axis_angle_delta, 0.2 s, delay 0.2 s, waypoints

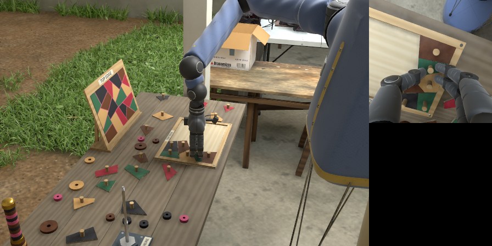R 554 -324 37, 0 -1 -100, -15 99 -1, 19, tips 0 -21 177, 15 20 178, -15 19 178. Base. Camera 358 1130 966, 15 -87 -48, -99 -17 0

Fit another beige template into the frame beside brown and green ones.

position: 0.0 0.0 1.0; gripper: 1.8; thumb: 0.0 0.1 0.0; index: 0.0 0.0 0.0; middle: 0.0 -0.1 0.0
base: 0.0 0.0 0.0
